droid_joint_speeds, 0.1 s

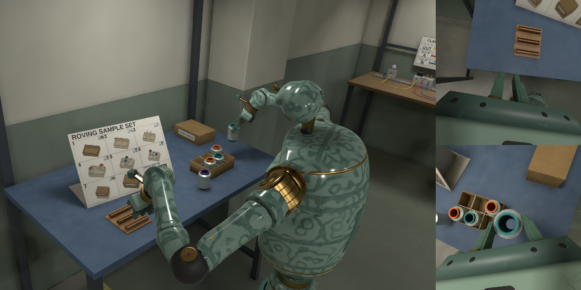R joints 49 84 -40 93 -108 72 -32, 507 -513 182, 50 15 -85, 29 -96 0, 56. L joints 52 66 -40 122 -142 93 -1, 490 298 168, 47 -17 -87, -34 -94 0, 18. Torso joints 339. Base. Camera -126 1135 937, 36 -83 -44, -90 -43 9

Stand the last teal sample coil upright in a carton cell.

[0.14, -0.54, 0.02, 0.05, -0.38, 0.26, -0.03, 0.58, -0.05, -0.01, -0.01, -0.01, -0.02, -0.04, 0.02, 0.84, 0.016, 0.000, 0.000, 0.00]
